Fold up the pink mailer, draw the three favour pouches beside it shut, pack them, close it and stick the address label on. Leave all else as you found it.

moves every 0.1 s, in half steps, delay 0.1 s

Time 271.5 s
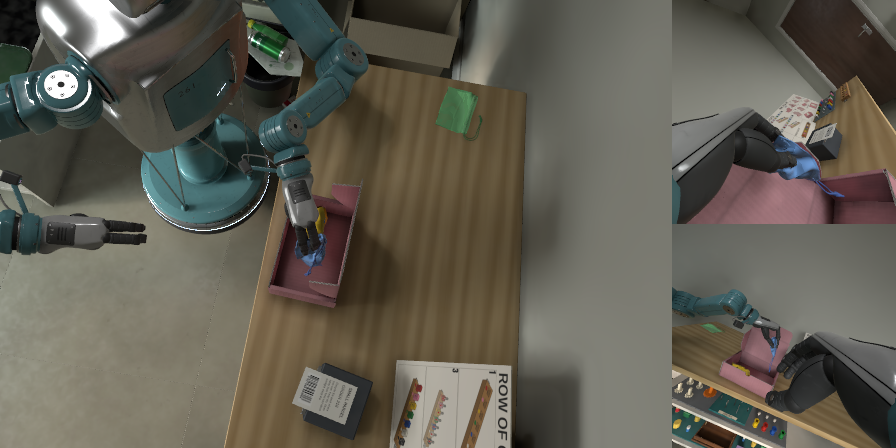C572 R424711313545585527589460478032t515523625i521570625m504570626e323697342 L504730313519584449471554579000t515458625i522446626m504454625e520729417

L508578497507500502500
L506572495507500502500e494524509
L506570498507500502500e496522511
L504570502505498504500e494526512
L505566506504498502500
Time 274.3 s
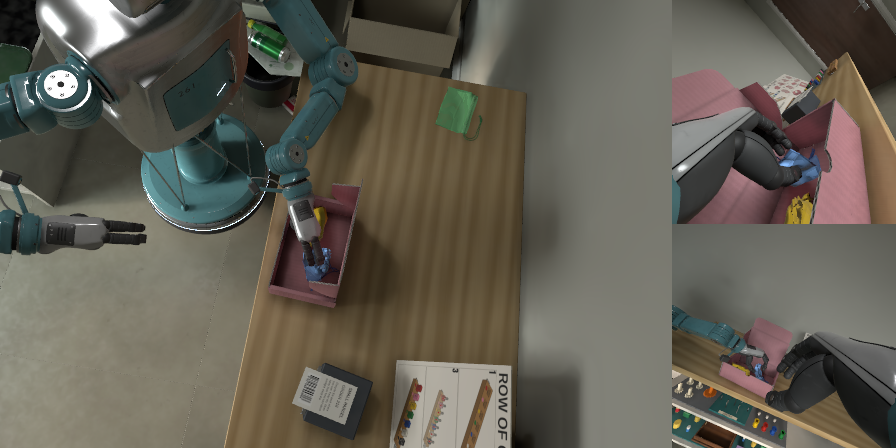C572 R424711313545585527589460478032t515523625i521570625m504570626e323697342 L505760318519587455466548580030t515476624i521431625m504431625e516747426

L477400530496494498500e513466487
L478412547496492498500e514476495
L478426567496492498500
L483438583496490498500
L485446592496488498500
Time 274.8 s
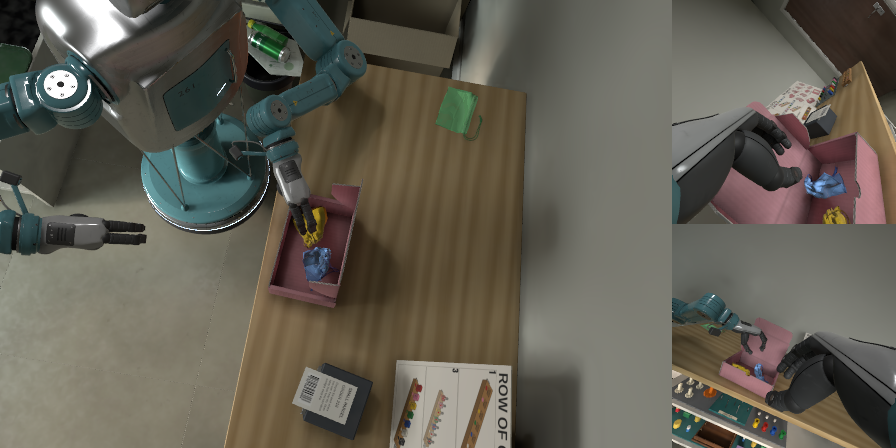C572 R424711313545585528589460478032t515523625i521570625m504570626e323697342 L500737331523585453462553576031t515477624i521430625m504430625e520740424

L486452597498488497500
L491456597500490497500e519486515
L506464596504498499500e538470534
L525474592510508500500e555464559
L551490574516518501500e558474586
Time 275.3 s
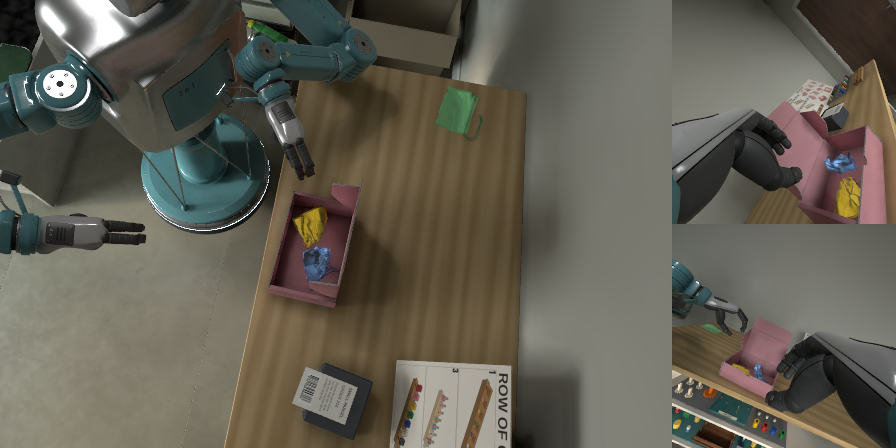C572 R424711313545585527589460478032t515523625i521570625m504570626e323697342 L498726355527584453459554574031t515477624i521430625m504430625e526737430

L571500557521526501500
L577504562522530503500
L573504573522530503500
L553504570517524502500
L533504560514518502500
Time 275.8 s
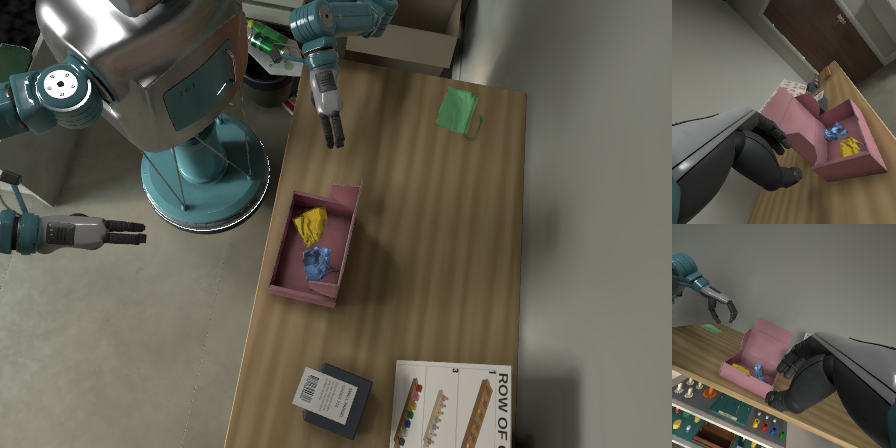C572 R424711313545585527589460478032t515523625i521570625m504570626e323697342 L515726374516592464478539589031t515477624i521430625m504430625e539732458

L524504555512516503500
L525504556512516503500
L533506570517522502500
L541508584520528503500
L551508587522530503500
